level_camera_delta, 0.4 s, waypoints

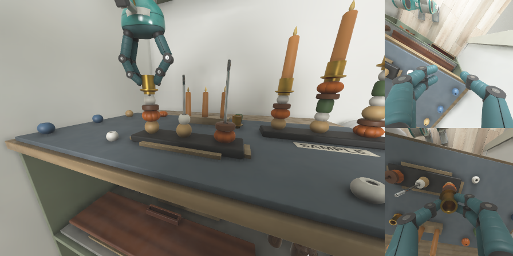R -102 -29 318, 1 100 -1, -100 1 9, 19, tips 0 -20 144, 12 17 146, -12 15 146. L -361 -56 195, 0 100 0, -99 0 -16, 42, tips 0 30 146, 12 -29 146, -12 -29 147. Base. Head -4 16. Camera 131, 0 27 96, 100 0 0

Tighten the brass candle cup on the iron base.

R500500500500508500485t500529485i500476489m500476489 L501500499500500500501t500500500i500500500m500500500 B500500500
